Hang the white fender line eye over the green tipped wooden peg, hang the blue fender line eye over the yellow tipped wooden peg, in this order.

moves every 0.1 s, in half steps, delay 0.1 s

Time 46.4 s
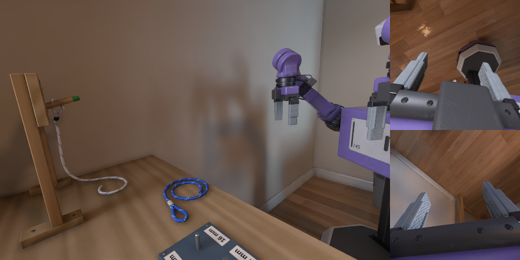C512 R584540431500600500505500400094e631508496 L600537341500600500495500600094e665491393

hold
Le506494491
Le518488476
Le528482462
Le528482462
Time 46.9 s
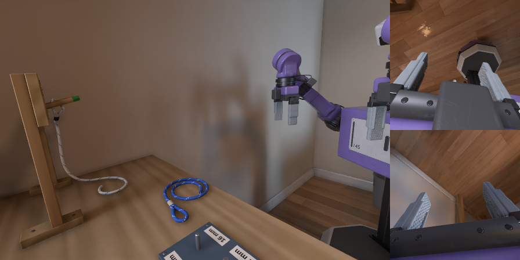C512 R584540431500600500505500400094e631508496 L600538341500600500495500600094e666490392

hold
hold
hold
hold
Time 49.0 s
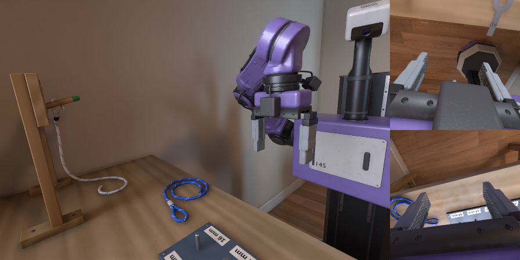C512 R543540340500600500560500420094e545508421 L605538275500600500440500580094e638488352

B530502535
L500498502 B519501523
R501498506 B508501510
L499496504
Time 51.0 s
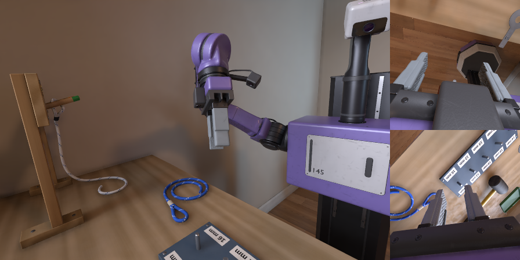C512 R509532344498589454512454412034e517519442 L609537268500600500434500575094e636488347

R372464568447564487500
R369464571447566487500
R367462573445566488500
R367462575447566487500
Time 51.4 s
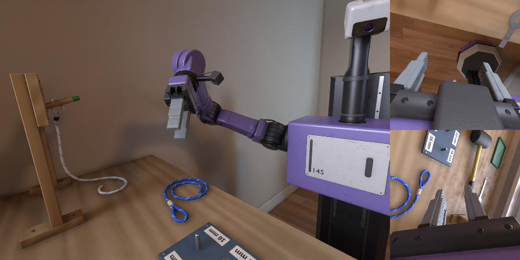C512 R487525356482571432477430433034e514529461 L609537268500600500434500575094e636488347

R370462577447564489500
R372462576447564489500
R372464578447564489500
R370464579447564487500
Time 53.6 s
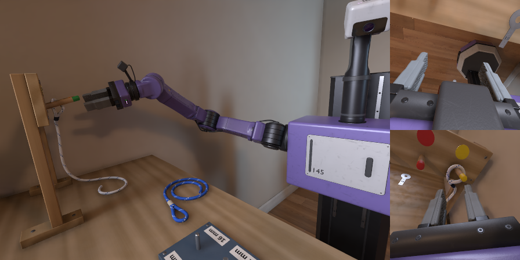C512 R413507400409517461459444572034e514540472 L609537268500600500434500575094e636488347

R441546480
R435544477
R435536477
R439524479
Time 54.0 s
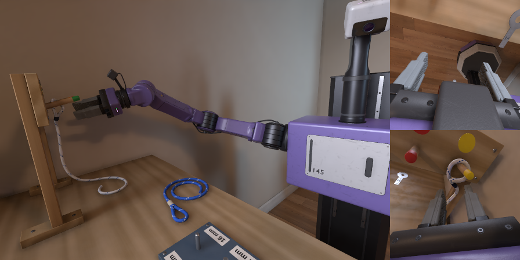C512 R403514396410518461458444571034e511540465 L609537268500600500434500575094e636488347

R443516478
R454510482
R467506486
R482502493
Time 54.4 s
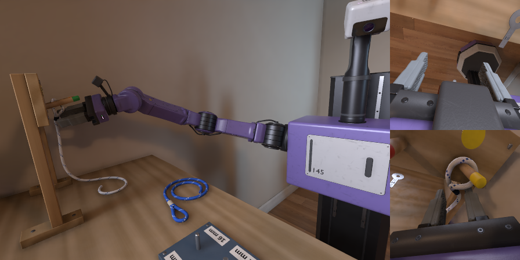C512 R395517393410518461458444571034e509539456 L609537268500600500434500575094e636488347

hold
hold
R500498500502500500466
hold
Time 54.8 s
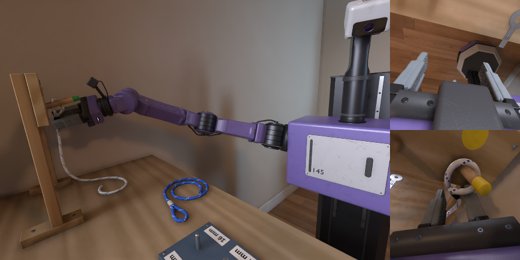C512 R392517392410518461458444571034e509539453 L609537268500600500434500575094e636488347

hold
hold
R500500500
hold
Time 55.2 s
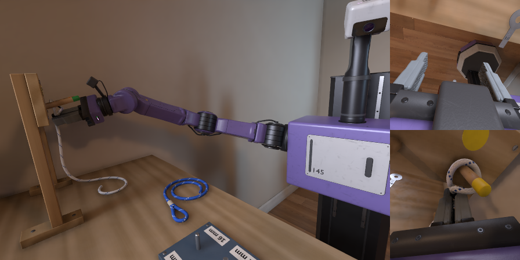C512 R392517392410518461458443571009e509539453 L609537268500600500434500575094e636488347

hold
R505494503
R512488508498500502500
R526482522
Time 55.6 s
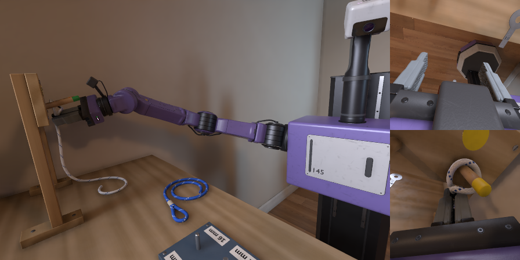C512 R392517392410518461458443571009e509539453 L609537268500600500434500575094e636488347

R541478533
R557476544
R566478547
R573480531500496498500
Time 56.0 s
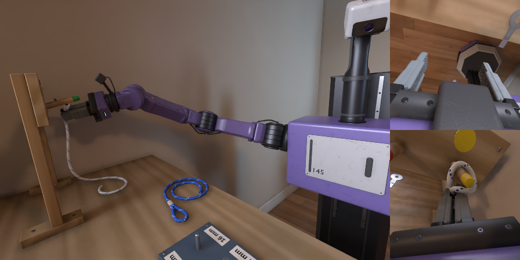C512 R400513398409517461459443571009e512540466 L609537268500600500434500575094e636488347

R574482507501490496500
R579482465501484496500
R583482430503478493500
R589482406505474493500e499494492
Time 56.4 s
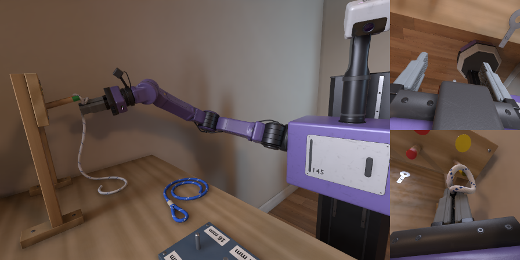C512 R411511400411518458455444569008e514541473 L609537268500600500434500575094e636488347

R593480395505470493500
R591482396505470493500
R587482401503472493500
R572484418503478495500
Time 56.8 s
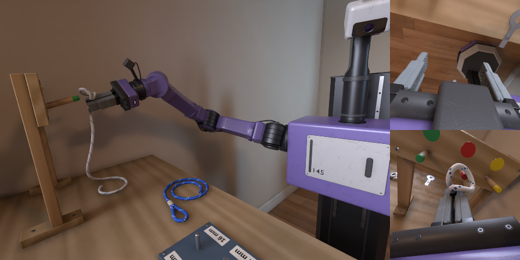C512 R428507381421523443441444559008e514538470 L609537268500600500434500575094e636488347

R554488439501482496500
R530494466502490498500
hold
hold
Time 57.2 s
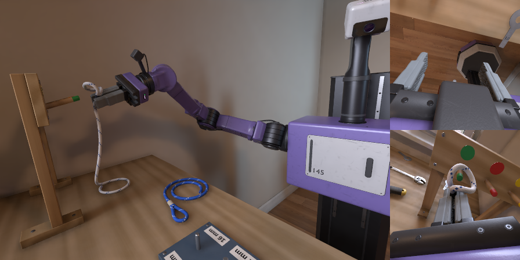C512 R436506372427525437435445553008e513537468 L609537267500600500434500575094e636488347

hold
hold
hold
hold
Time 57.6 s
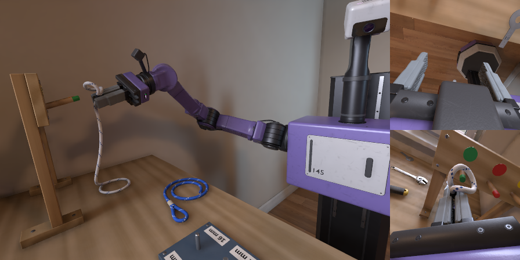C512 R437505372427525436435445552008e513537467 L609537268500600500434500575094e636488347

R493504495
R484512493
R473520487
R465526484
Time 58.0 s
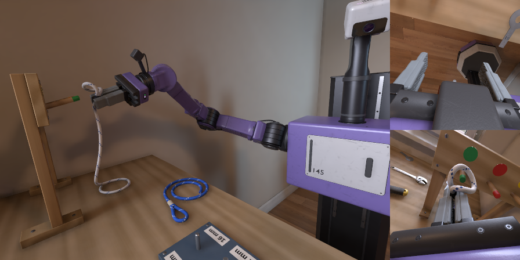C512 R436506371427526436435445552008e513537467 L609537268500600500434500575094e636488347

R462526483
R462524483
R465522484
R465522486
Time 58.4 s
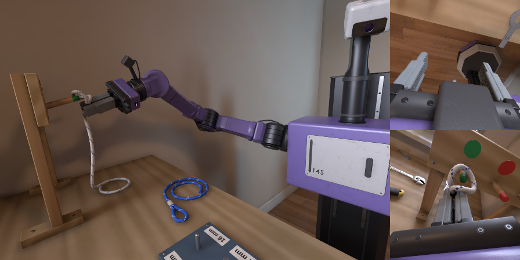C512 R429511368427526436435445552008e511537462 L609537268500600500434500575094e636488347

R466520482
R464518480
R465514476
R467512478
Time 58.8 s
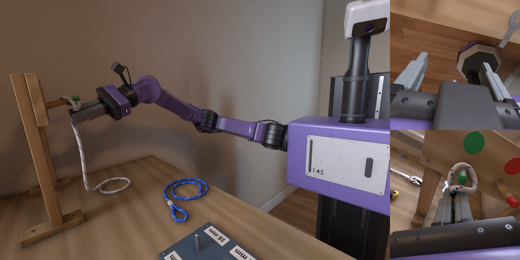C512 R424514365427526436435445552008e510538459 L609537268500600500434500575094e636488347

R476512482
R486508490
R495506497
hold
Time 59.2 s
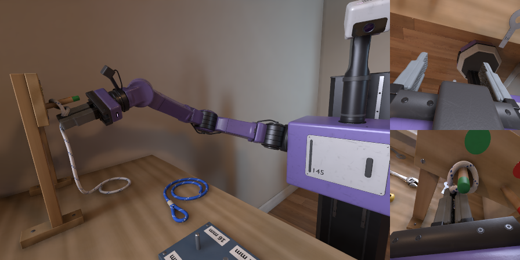C512 R419516362427526436435445552008e510538454 L609537267500600500434500575094e636488347

hold
R500500500
hold
hold
R500500500500500500526
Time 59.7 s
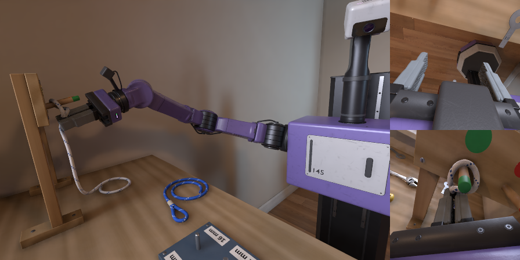C512 R419516361427525436435445552008e510538454 L609537268500600500434500575094e636488347

hold
hold
hold
R504498501
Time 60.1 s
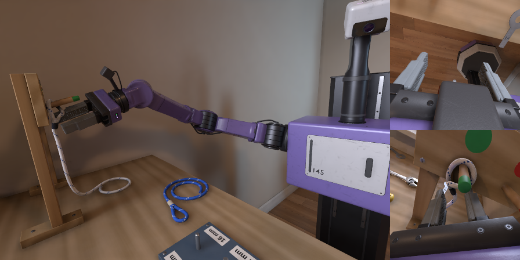C512 R419517361427525436435445552034e510538454 L609537268500600500434500575094e636488347

R509498504
R519496515
R533492526
R548486538
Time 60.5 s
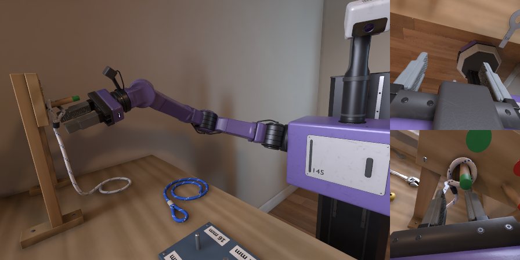C512 R422516363427525436435445552034e510538457 L609538267500600500434500575094e636488347

R562482548
R562482548
R550484540
R533490524
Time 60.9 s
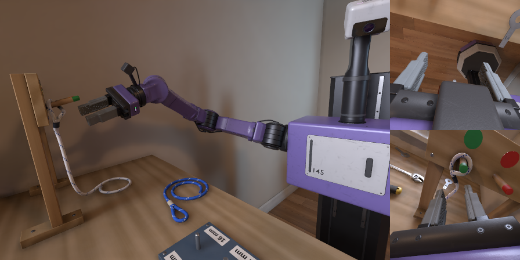C512 R431513371427525436435444552034e513539468 L609537268500600500434500575094e636488347

R516494511
hold
hold
hold
R509508496506496497500e497504496
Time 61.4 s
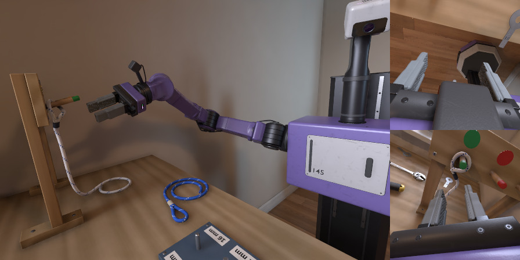C512 R433513373427525436435445552034e513539470 L609537268500600500434500575094e636488347

R521518490513492494500
R539536479526486487500
R557552469539480479500
R580568459550472473500
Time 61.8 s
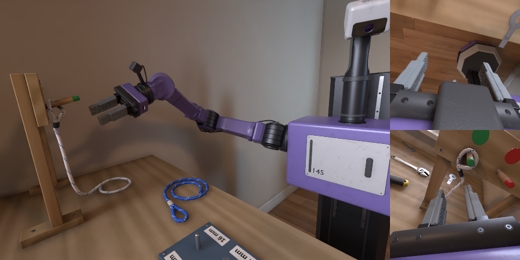C512 R436515372431532436431443546034e513539469 L609537268500600500434500575094e636488347

R593582454559466467500
R601586453565464466500
R602586457568462463500
R599580461568462463500
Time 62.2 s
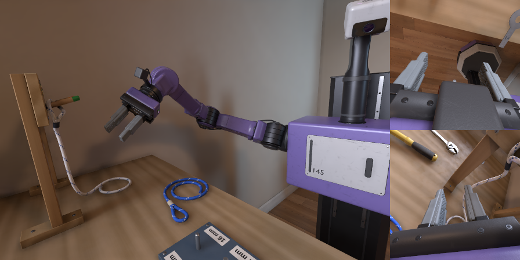C512 R451528365450562440417446514034e513534463 L609537268500600500434500575094e636488347

R593574467568464463500
R590570469568464463500
R586568470566464463500
R582562473561466466500
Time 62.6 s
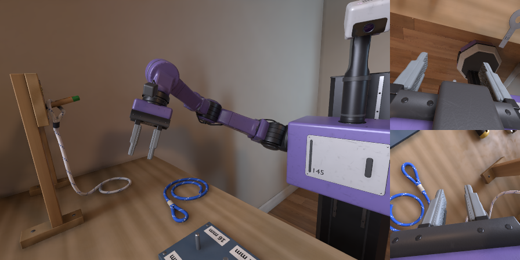C512 R469543358480593468409470472034e514523443 L609537268500600500434500575094e636488347

R577554476553470470500
R560540481541478478500
R540528486528486485500
R523516494
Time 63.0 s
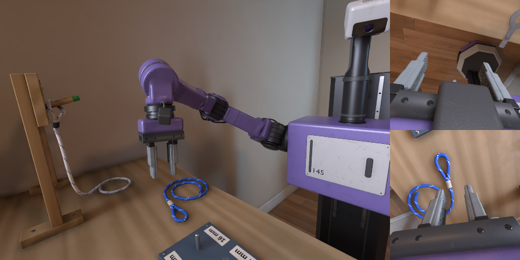C512 R481552354498600495412496452034e518520428 L609538267500600500434500575094e636488347

hold
R504502499502498500500
R500500500
hold
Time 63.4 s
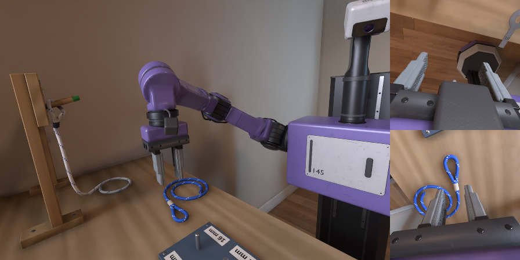C512 R483553354500600500413500450034e519520427 L609537268500600500434500575094e636488347

hold
R497516507500502500490
R492536512
R489562518500504500500
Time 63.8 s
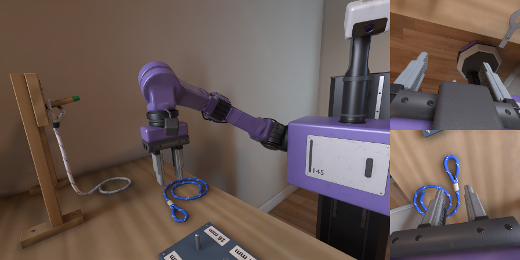C512 R483555354500600500413500450024e518521428 L609537268500600500434500575094e636488347

R488578523
R491580518
R494570511
R499552504
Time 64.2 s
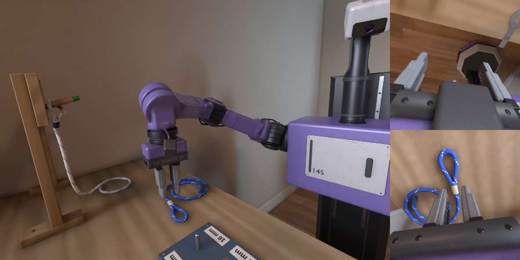C512 R481567357500600500412500452024e514527433 L609537268500600500434500575094e636488347

R500538500
R502520500
R500510500
hold
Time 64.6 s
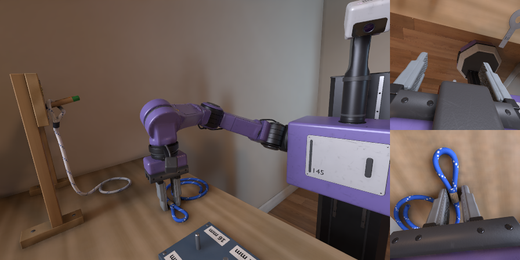C512 R481573358500600500412500452024e513529434 L609537268500600500434500575094e636488347

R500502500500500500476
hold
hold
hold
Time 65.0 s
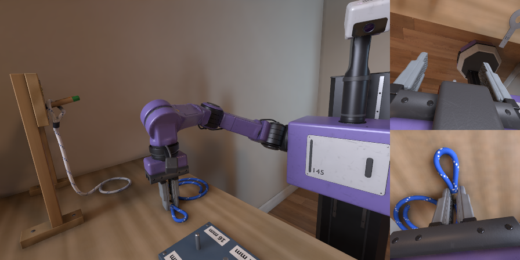C512 R481573358500600500412500452012e513529435 L609537268500600500434500575094e636488347

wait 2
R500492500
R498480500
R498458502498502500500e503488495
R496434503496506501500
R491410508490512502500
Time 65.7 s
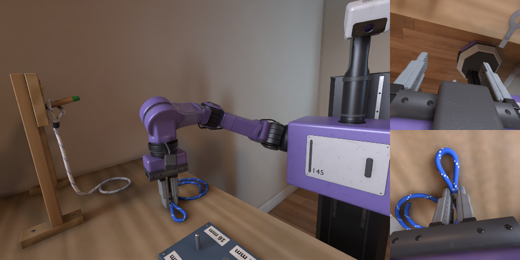C512 R481569358500600499412500452015e513527434 L609537267500600500434500575094e636488347

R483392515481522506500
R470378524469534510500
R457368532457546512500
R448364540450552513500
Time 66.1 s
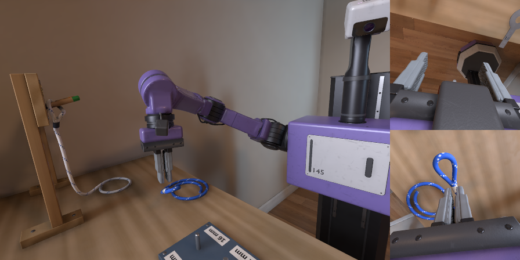C512 R478554360497599490408493463000e515523437 L609538267500600500434500575094e636488347

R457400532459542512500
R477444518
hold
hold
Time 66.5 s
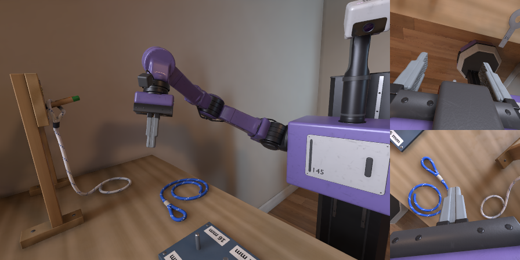C512 R471535365486594469402482489000e516521447 L609537268500600500434500575094e636488347

hold
R500502500500498500528
R504512497504494499500
R509528492510486498500
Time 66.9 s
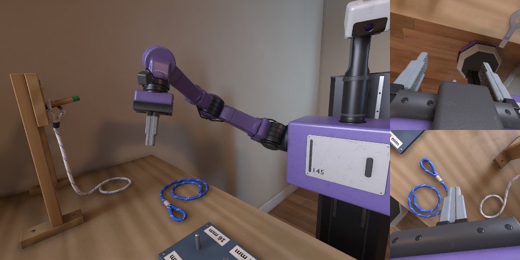C512 R471535365485594468402481490018e516521447 L609537268500600500434500575094e636488347

R518554487522474496500
R525578481531460492500
R528598477537452491500
R530606474539448491500
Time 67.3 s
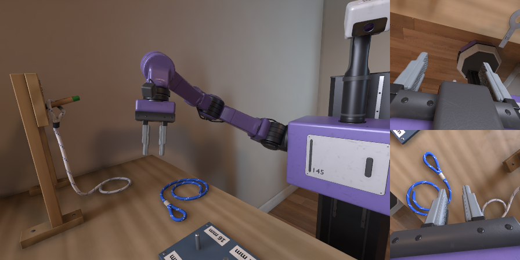C512 R474545363492597479405486472028e515522441 L609537268500600500434500575094e636488347

R527602479535454492500
R521592484529462493500
R513576492518476497500
R508564497
